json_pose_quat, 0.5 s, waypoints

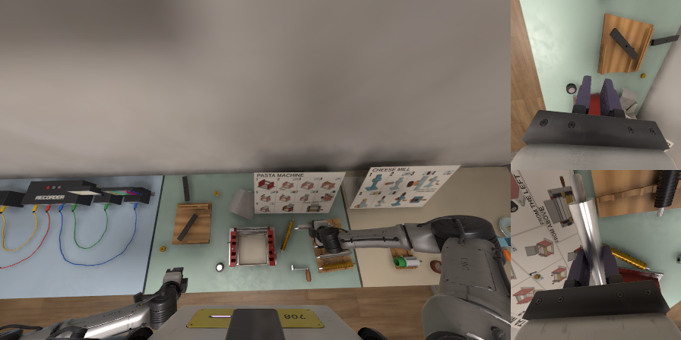R 256 -279 1026, 31 3 -95, -95 -9 -31, 24. L 76 305 1105, 32 21 -92, 95 -5 32, 18. Base. Head 0 69. Camera 216 0 1875, 36 0 -93, 0 -100 0
{"right": {"position": [0.256, -0.279, 1.026], "rotation": [0.115, -0.729, 0.666, -0.106], "gripper": 0.024}, "left": {"position": [0.076, 0.305, 1.105], "rotation": [0.039, 0.698, 0.689, 0.192], "gripper": 0.018}, "base": [0.000, 0.000, 0.000], "head": [0.002, 1.200]}

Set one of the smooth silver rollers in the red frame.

{"right": {"position": [0.228, -0.092, 1.066], "rotation": [0.089, -0.720, 0.683, -0.086], "gripper": 0.000}, "left": {"position": [0.077, 0.305, 1.105]}, "head": [0.005, 1.200]}
